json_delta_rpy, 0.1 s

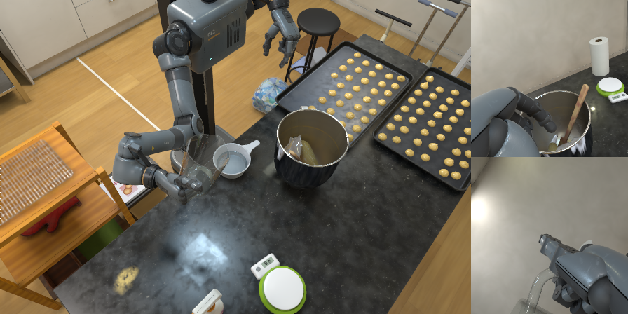R 571 -500 374, 44 90 2, 90 -44 0, 0, tips 67 95 79, 25 43 64, 6 44 58, -14 43 50. L 433 -79 429, 0 -34 -94, -100 1 0, 35, tips 17 -11 124, 27 -81 125, 6 -44 74, -13 -40 67. Camera 902 -769 1111, -37 41 -83, 72 69 2

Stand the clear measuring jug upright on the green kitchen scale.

{"right": {"position": {"x": 6.2, "y": -0.8, "z": 1.3}, "rotation": {"roll": 0.1, "pitch": 0.1, "yaw": -1.8}}}
